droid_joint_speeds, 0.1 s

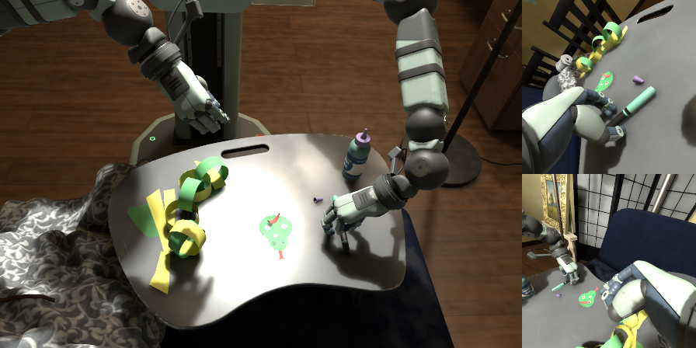R joints 81 29 117 106 64 18 -27, 503 47 439, -15 59 -80, 96 26 1, 0, tips 18 37 67, 15 40 104, 6 36 63, -9 34 56. L joints 95 35 35 55 1 -58 -111, 569 271 226, 0 -6 -100, -10 99 -6, 28, tips 13 -18 104, 20 -58 105, 6 -58 105, -8 -34 53. Torso joints 558. Camera 1044 38 932, -65 9 -75, 6 100 7

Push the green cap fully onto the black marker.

[0.00, 0.00, 0.00, 0.00, 0.00, 0.00, 0.00, 1.00, 0.000, 0.000, 0.000, 0.000, 0.000, 0.000, 0.000, 0.000, 0.000, 0.000, 0.000, 0.000, 0.13, 0.03, -0.04, 0.12, 0.03, 0.01, 0.02, 0.68, 0.000, 0.000, 0.000, 0.000, 0.000, 0.000, 0.000, 0.000, 0.000, 0.000, 0.000, 0.000, 0.000]
